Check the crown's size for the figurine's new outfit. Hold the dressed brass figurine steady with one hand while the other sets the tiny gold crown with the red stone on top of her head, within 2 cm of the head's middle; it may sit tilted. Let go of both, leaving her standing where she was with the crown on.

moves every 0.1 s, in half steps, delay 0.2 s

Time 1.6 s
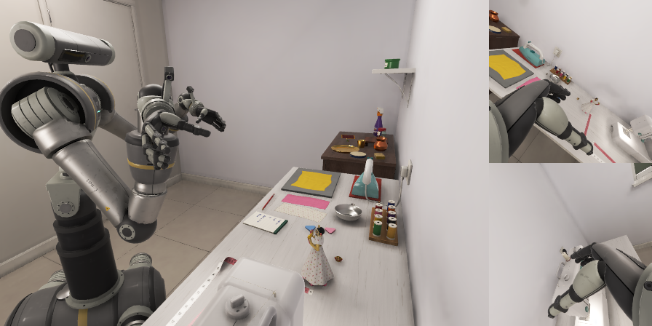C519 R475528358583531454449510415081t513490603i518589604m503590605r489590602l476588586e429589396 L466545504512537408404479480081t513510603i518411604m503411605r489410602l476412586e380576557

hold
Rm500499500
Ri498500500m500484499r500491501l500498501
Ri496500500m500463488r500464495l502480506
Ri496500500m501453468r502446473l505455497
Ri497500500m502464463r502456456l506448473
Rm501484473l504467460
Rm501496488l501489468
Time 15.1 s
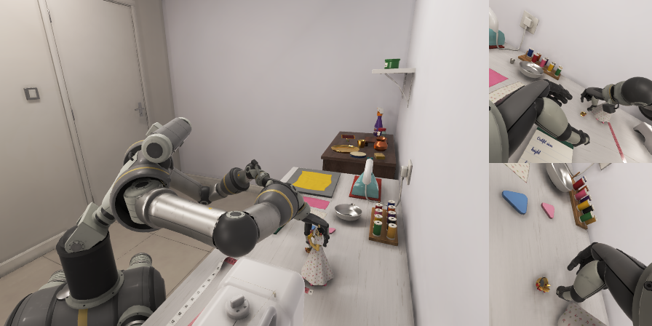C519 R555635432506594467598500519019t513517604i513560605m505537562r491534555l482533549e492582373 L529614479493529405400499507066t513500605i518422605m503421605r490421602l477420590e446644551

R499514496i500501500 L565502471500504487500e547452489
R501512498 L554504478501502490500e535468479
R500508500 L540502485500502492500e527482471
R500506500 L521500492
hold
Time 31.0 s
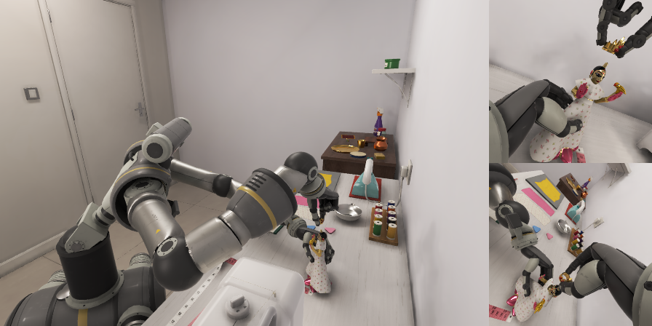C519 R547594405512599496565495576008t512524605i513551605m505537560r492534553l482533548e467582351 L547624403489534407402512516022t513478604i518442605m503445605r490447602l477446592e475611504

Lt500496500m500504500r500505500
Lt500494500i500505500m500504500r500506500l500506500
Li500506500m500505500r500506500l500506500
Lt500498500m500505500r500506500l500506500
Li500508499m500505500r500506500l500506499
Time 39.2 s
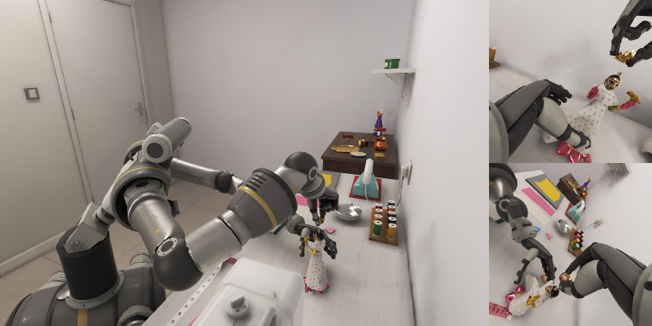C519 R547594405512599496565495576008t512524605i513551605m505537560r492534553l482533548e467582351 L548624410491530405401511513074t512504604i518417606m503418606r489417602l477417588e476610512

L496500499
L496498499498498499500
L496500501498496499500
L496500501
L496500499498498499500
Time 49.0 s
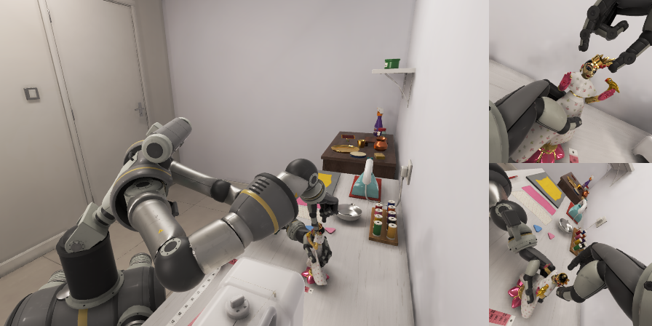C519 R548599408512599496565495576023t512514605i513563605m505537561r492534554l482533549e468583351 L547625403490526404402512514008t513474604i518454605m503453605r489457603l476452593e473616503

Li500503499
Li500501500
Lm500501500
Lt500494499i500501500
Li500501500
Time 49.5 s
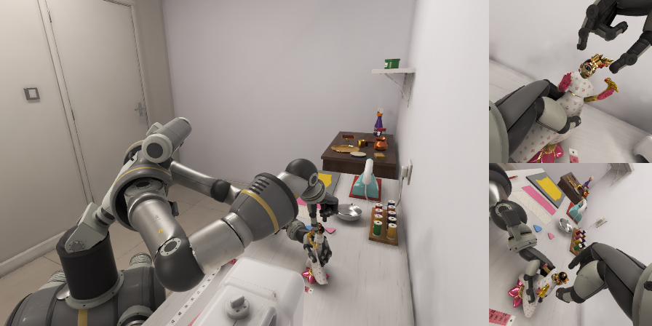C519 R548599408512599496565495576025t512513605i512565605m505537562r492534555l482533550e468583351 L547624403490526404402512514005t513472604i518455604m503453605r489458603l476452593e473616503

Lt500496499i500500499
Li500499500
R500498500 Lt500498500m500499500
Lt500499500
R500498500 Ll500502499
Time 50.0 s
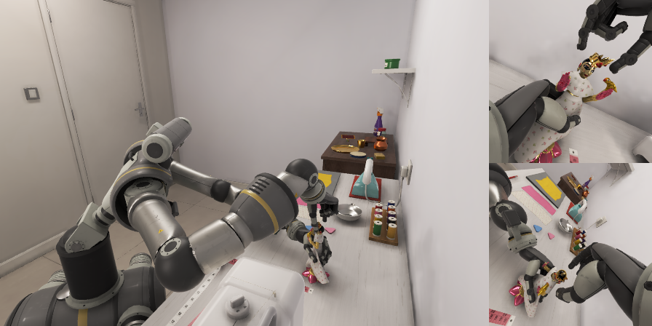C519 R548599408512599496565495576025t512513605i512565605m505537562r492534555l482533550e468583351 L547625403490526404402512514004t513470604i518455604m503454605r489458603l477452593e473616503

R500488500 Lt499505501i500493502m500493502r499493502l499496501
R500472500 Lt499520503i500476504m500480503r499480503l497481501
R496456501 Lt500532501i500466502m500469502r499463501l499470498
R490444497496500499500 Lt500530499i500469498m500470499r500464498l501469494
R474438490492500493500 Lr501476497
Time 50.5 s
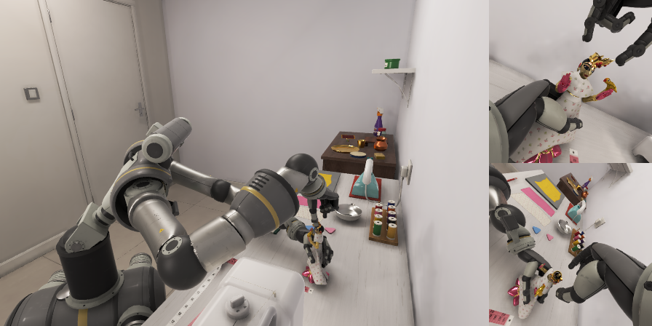C519 R548595408511599496565495576025t512513605i512565605m505537562r492534555l482533550e469583352 L547625403490525404402512514030t512482607i518439608m503441607r488445605l474442594e473616503

R454438487487500488500 Lm500490498r501489497l502490496
R445444482483500487500
R449454483482500489500 Lr501499499
R456464487486500490500
R465472490490500493500 Li500496499
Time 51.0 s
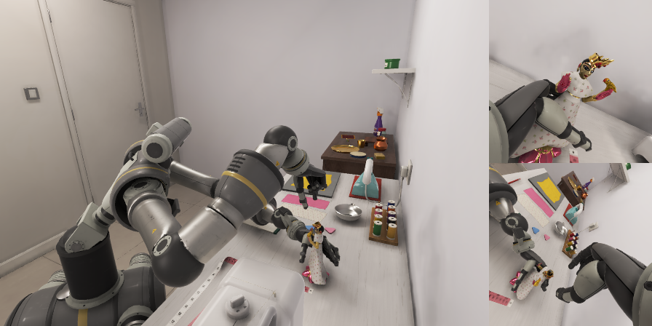C519 R538579404520597486564498577026t512513605i512565605m505537562r492534555l482533550e467580351 L547624403490526404402512514077t512506604i518419607m503415606r489414602l477415587e473616503

R479482492493500496500
R492494498
hold
hold
hold
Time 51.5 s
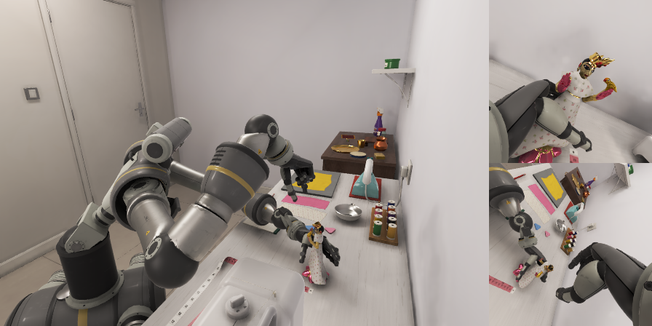C519 R532574402524595479564500577026t512513605i512565605m505537562r492534555l482533550e465580349 L547625403490526404402511514080t512507604i518415606m503414606r490414602l477415587e473616503

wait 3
L501498511
L502498521
R500500500 L504496537
L505494547
L506492564
L505488576
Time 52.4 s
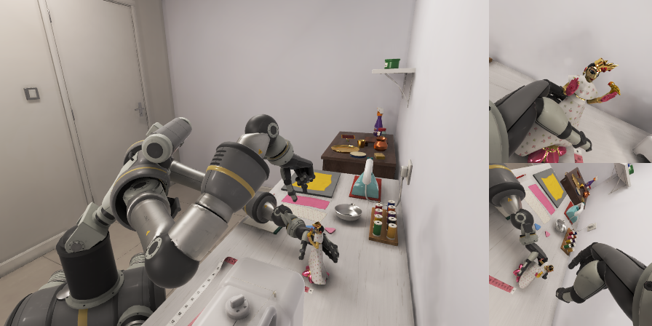C519 R532574402524595479564500577026t512513605i512565605m505537562r492534555l482533550e465580350 L548624407490526404402511514080t512507604i518415606m503414606r490414602l477415587e474616507

L495482582
L482476582e500472600
L470472573e500454600
L462472558e497444587
L463474541e495442567
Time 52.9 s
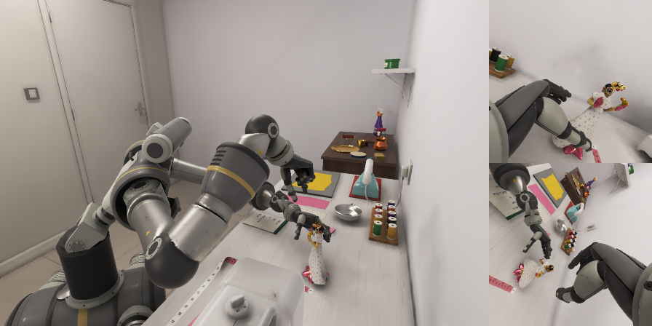C519 R532574402524595479564500577026t512513605i512565605m505537562r492534555l482533550e465580350 L547620427490526404402512513080t512507604i518415606m503414606r490414602l477415587e474614529

L470478531e496446549
L482488518e496466528
L494498507e497490510
Le499502502
Le500502500
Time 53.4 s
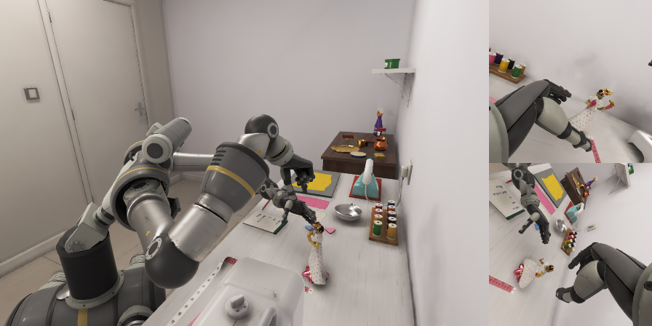C519 R532574402524595479564500577026t512513605i512565605m505537562r492534555l482533550e465580350 L539614438490526404402511513080t512507604i518415606m503414606r490414602l477415587e473599545

L500500500e500500500
hold
hold
hold
Le500502500
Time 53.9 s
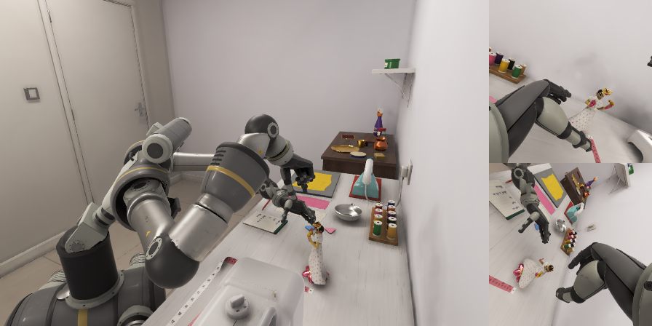C519 R532574402525595479564500577026t512513605i512565605m505537562r492534555l482533550e465580350 L539614438490526404402511514080t512507604i518415606m503414606r490414602l477415587e473599545

L500502500
hold
hold
hold
hold
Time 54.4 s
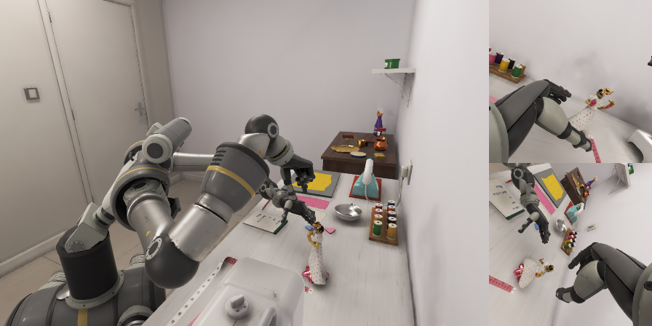C519 R532574402524595479564500577026t512513605i512565605m505537562r492534555l482533550e465580350 L539614438490526404402511514080t512507604i518415606m503414606r490414602l477415587e473600545

hold
hold
hold
hold
hold
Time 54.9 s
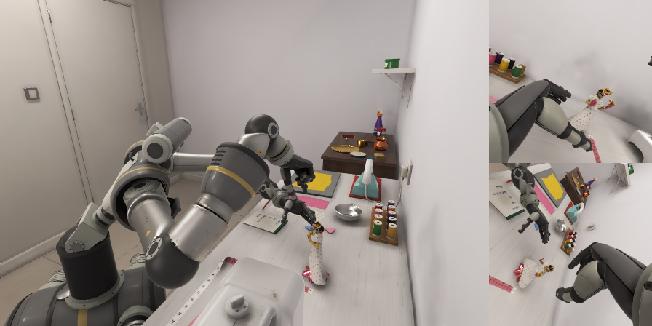C519 R532574402524595479564500577026t512513605i512565605m505537562r492534555l482533550e465580350 L539614438490526404402511514080t512507604i518415606m503414606r490414602l477415587e473600545

hold
hold
hold
hold
hold
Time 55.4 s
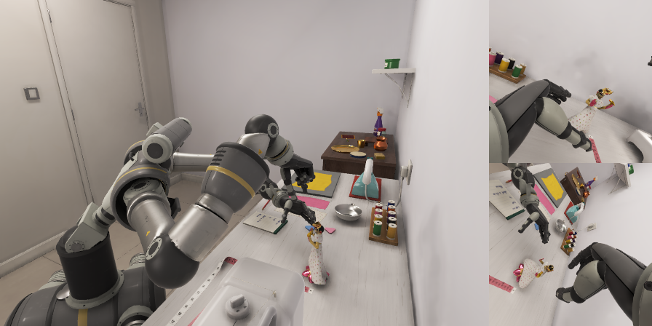C519 R532574402524595479564500577026t512513605i512565605m505537562r492534555l482533550e465580350 L539614438490526404402511514080t512507604i518415606m503414606r490414602l477415587e473600545

done
